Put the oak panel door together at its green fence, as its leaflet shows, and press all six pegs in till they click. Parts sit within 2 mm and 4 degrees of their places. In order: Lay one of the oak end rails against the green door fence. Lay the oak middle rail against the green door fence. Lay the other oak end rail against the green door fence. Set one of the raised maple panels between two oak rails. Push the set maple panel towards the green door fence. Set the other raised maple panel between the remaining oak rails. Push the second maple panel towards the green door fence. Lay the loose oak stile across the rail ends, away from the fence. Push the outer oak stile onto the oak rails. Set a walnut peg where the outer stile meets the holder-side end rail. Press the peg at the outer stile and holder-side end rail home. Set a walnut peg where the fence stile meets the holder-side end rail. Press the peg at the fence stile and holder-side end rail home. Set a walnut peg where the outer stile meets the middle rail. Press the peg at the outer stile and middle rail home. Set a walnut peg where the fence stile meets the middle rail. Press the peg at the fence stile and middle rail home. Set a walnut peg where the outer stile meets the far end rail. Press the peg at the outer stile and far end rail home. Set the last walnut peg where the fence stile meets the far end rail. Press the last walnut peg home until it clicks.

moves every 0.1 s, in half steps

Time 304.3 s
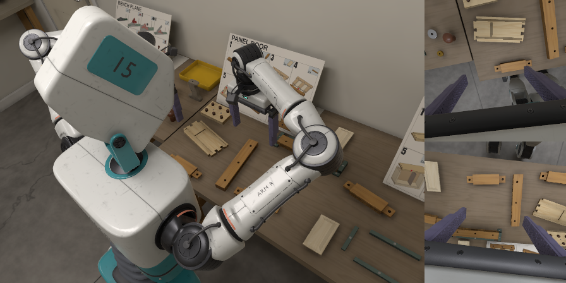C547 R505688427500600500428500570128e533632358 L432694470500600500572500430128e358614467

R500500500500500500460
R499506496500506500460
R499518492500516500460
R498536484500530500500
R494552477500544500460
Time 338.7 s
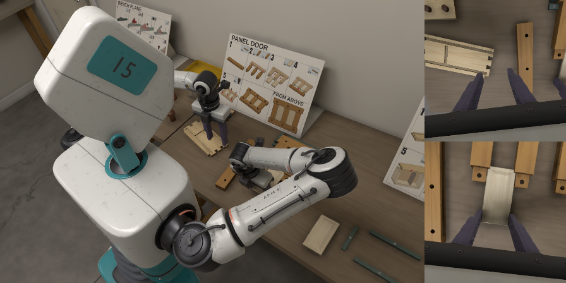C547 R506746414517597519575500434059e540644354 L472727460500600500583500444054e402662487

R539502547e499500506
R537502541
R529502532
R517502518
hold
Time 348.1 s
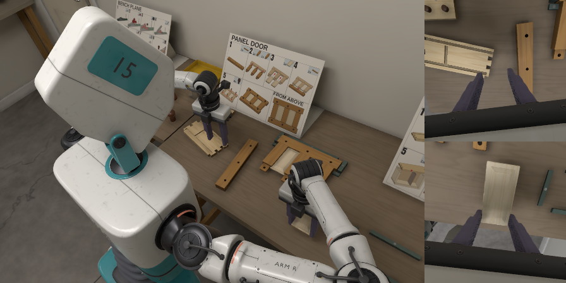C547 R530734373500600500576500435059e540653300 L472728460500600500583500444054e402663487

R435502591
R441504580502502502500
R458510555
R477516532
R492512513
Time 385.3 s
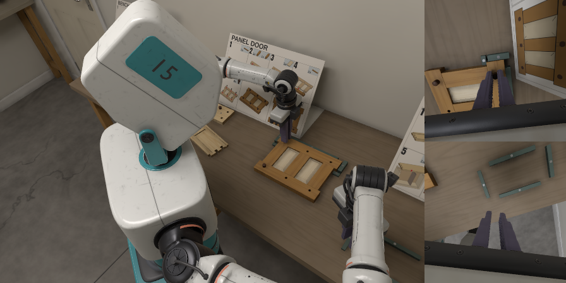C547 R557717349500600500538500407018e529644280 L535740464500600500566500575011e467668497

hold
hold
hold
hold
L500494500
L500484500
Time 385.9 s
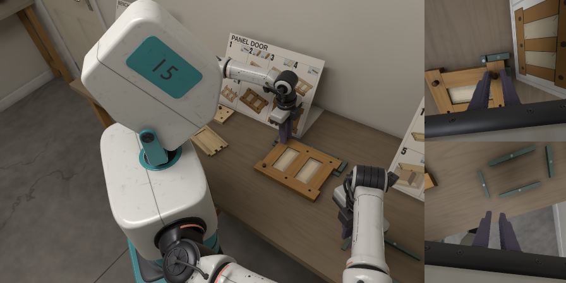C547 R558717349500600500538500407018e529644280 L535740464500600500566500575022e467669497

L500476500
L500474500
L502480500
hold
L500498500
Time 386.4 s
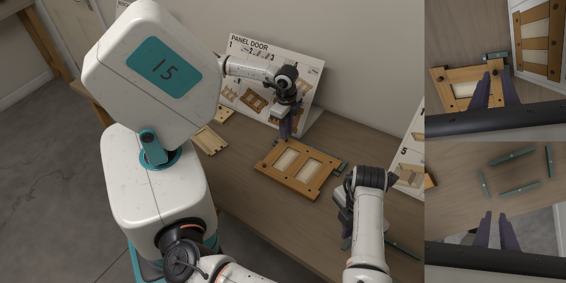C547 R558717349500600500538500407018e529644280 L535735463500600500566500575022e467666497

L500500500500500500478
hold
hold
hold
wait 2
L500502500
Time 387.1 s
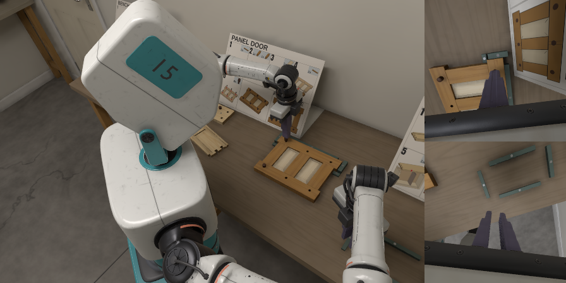C547 R558717349500600500538500407018e529644280 L535735463500600500566500575000e467666497

L500514500
L500526500
L500530500
L498528500
L498526502
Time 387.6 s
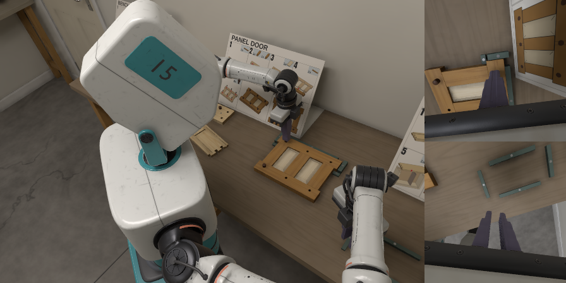C547 R557716349501600500538500407018e529644280 L535739463501600500566499575000e467668496

L498520502
hold
hold
L498502502
L495488505500500502528
L482480517
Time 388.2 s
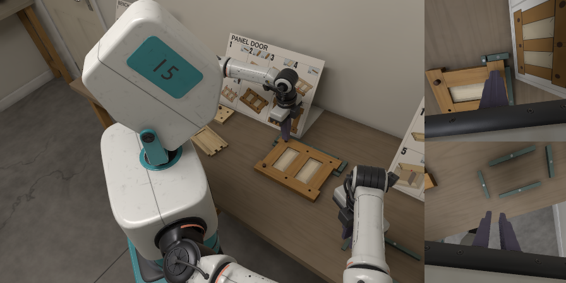C547 R558717349500600500538500407018e529644280 L534738464500600500566500575000e467668497

L466478531
L445488551
L429494567e415488541
L419498577
L415496580
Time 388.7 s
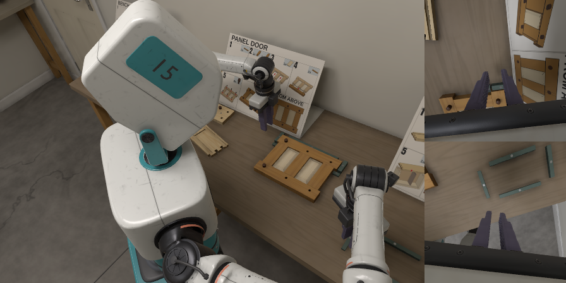C547 R558717349500600500538500407018e529644280 L516735481501600500566500575028e448666506

L413496580
L415496580
L415498580
L415498580
L413498580
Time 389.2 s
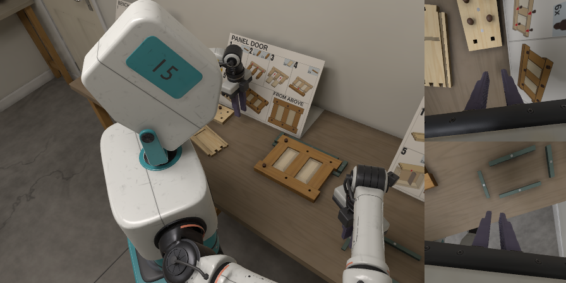C547 R558717349500600500538500407018e529644280 L495734501501600500566500575028e420665510

L415496580
L422496574
L431498565
L449500548
L466500531
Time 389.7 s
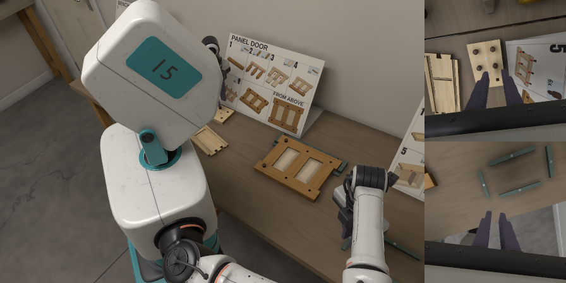C547 R557716349500600500538500407018e529644280 L476733520501600500566500575028e401664506

L484498517
hold
L500500500
hold
L500504500
L502522500
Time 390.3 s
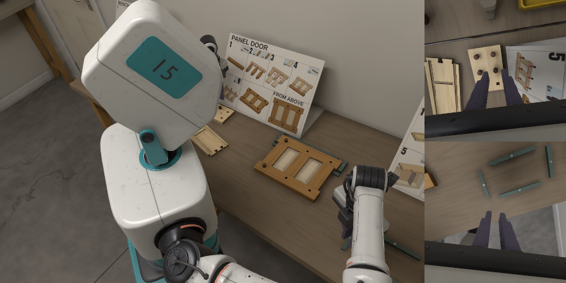C547 R558717349500600500538500407018e529644280 L473734522500600500566500575028e400664506

L502540500
L500546500500498500500
L500540500
L500522500
hold
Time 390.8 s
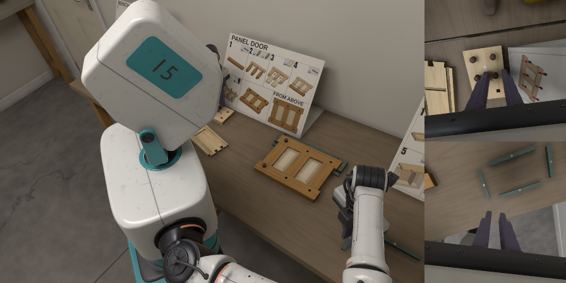C547 R558717349500600500538500407018e529644280 L474743522500600500566500576028e401664506

L500500500
L500500500500500500472
hold
hold
hold
hold
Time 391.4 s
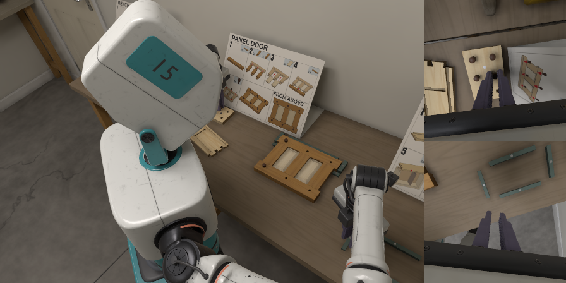C547 R558717349500600500538500407018e529644280 L474743522500600500565500576011e401664506

hold
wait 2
L500484500
L500468500
L503452495
L508446487
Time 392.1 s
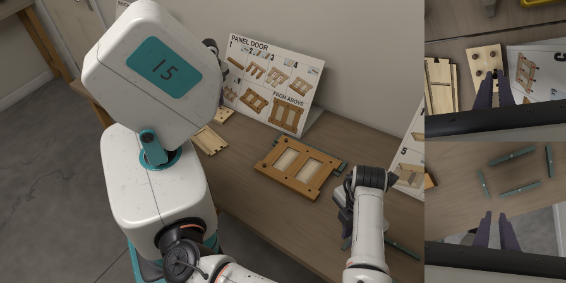C547 R557717349500600500538500407018e529644280 L474735521500600500565500576011e400664506

L517462467
L532480445
L545492420
L552498405
Re500500500 L555502399e561498513
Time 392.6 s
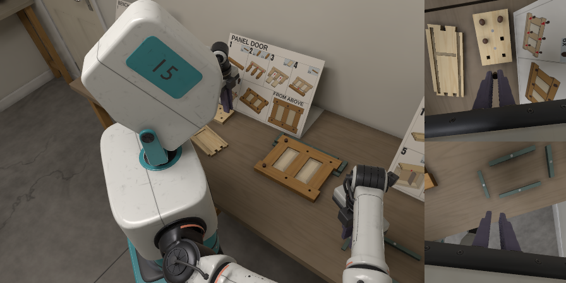C547 R558717349500600500538500407018e529644280 L485731501500600500565500576011e408664508

L555500397
L555498399
L555502397
L557502396
L555500399
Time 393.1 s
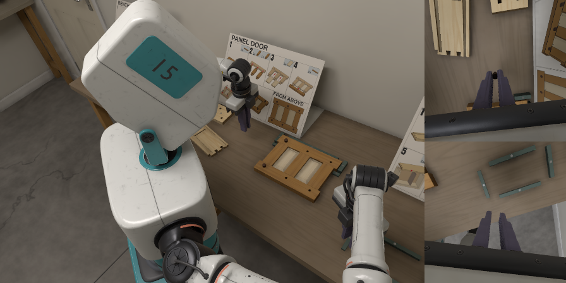C547 R558717349500600500538500407018e529644280 L500731473499600500565500576011e432665509

L555498399
L557500398e603496474
L557500398
L555500399
L555500397
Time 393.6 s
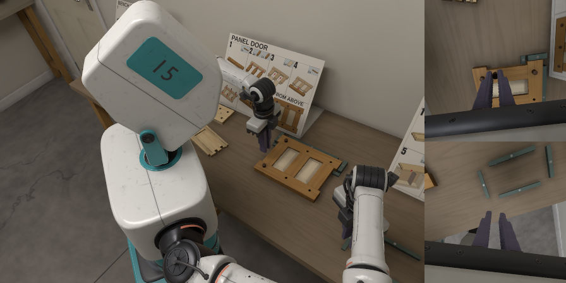C547 R558716349500600500538500407018e529644280 L515731445499600500565500576011e461665500

L555500399
L550500405
L544502418
L532508443
L519512467
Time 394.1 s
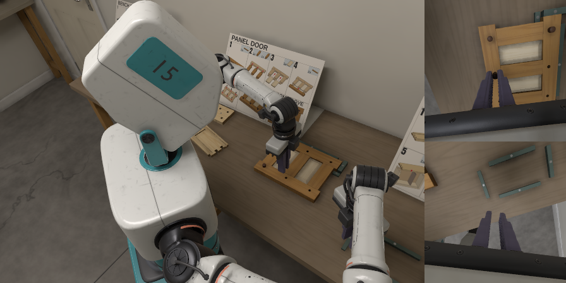C547 R558717349500600500538500407018e529644280 L527732423499600500565500576011e482666484

L508510487
hold
L500500500
hold
L500500500
L502508500
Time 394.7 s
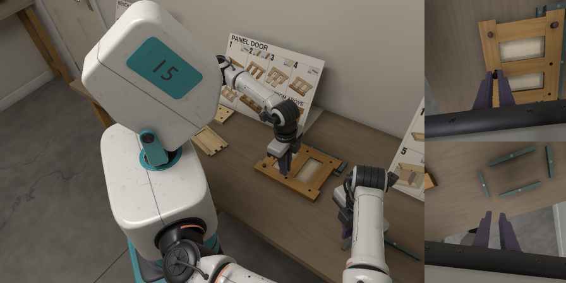C547 R558717349500600500538500407018e529644280 L527733422500600500565500576011e483666483

L504514499
L504518499
L504518499
L502516500
L502514500
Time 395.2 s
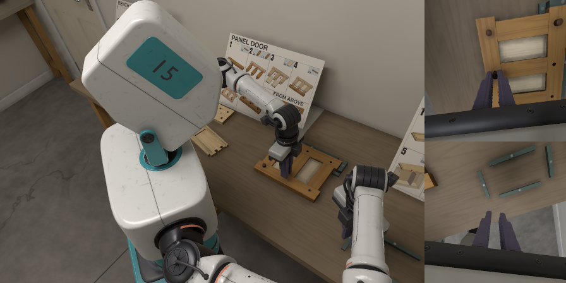C547 R558717349500600500538500407018e529644280 L528737422500600500566500576011e483669482

L500514500
L500514500
L500508500
hold
hold
L500504500500500500511
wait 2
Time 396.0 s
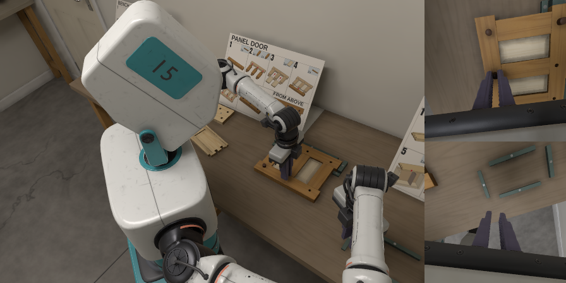C547 R557717349500600500538500407018e529644280 L528740422500600500565500576011e483670482

hold
hold
hold
L500494500
L500484500
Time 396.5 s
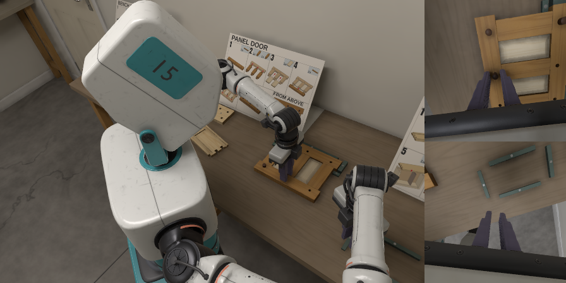C547 R557717349500600500538500407018e529644280 L528740422500600500566500576022e483670482

L500476500
L500474500
L500482500
L500492500
hold
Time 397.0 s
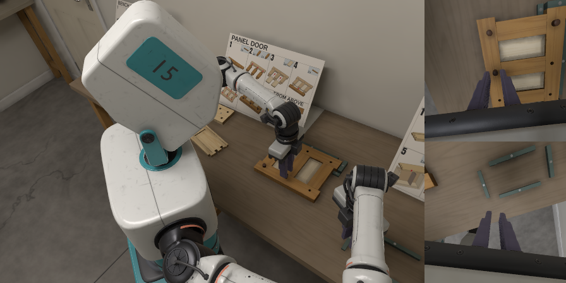C547 R558717349500600500538500407018e529644280 L528735422500600500565500576022e483667482

hold
L500500500500500500478
hold
hold
hold
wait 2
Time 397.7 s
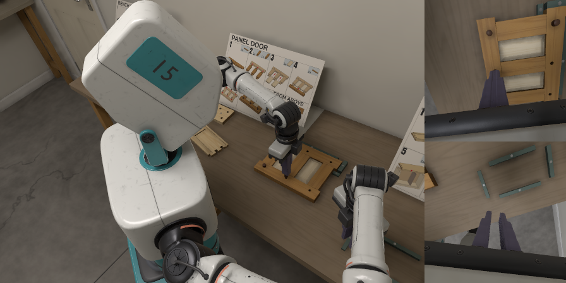C547 R558717349500600500538500407018e529644280 L528735422500600500565500576000e483667482

L500502500
L500514500
L500526500
L500530500
L498528500
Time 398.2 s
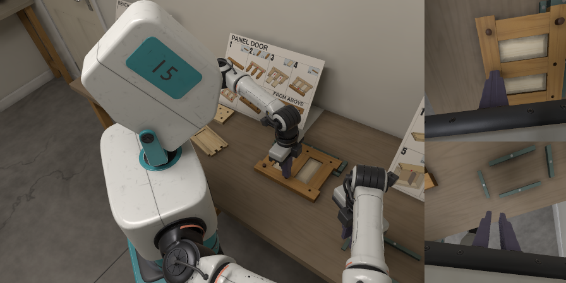C547 R557716349500600500538500407018e529644280 L529738422500600500565500576000e483669482

L498526500
hold
hold
L498502502
L497488505500500500528e497488505
L487480520500500500500e483482521
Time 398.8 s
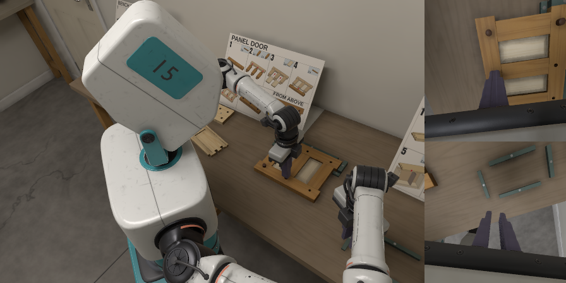C547 R558717349500600500538500407018e529644280 L528738422500600500565500576000e483669482

L473480538
L457490561
L446494581
L437496592
L433498595
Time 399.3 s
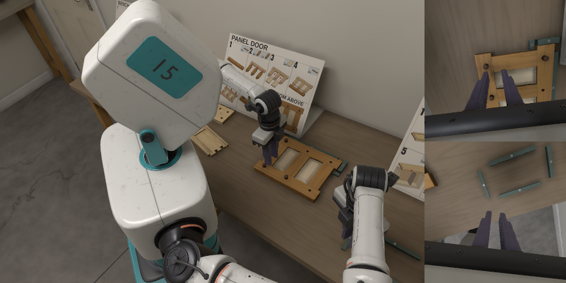C547 R558717349500600500538500407018e529644280 L516735440501600500565500576028e466667497

L434498597
L436498597
L434498597
L434498597
L434498597
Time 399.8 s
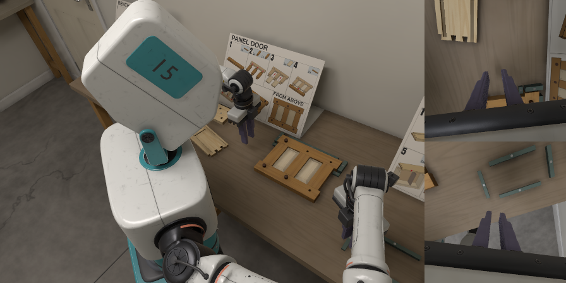C547 R558717349500600500538500407018e529644280 L498734467501600499565500576028e435666509

L434498597
L434496597
L434496597
L434498597
L436498597
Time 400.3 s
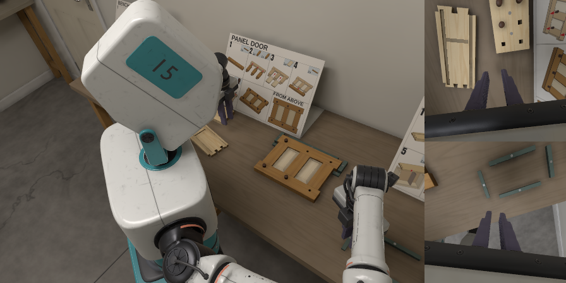C547 R557717349500600500538500407018e529644280 L480734494501600499566500576028e405664507

L441498590
L447498579
L460498559
L473500538e479504493
L489500520
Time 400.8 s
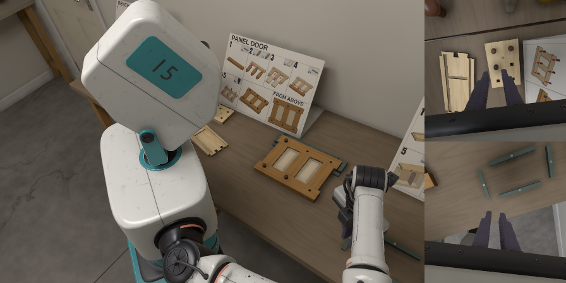C547 R557717349500600500538500407018e529644280 L467733513501600499566500576028e392663503

hold
L500500500
hold
hold
hold
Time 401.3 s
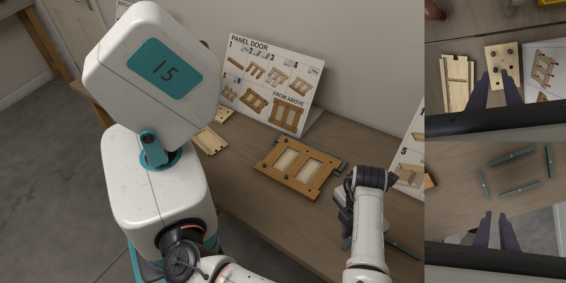C547 R558716349500600500538500407018e529644280 L467733514500600500566500576028e392663503

L500520500500502500500
L500540502
L500546502
L502540500
L502524500
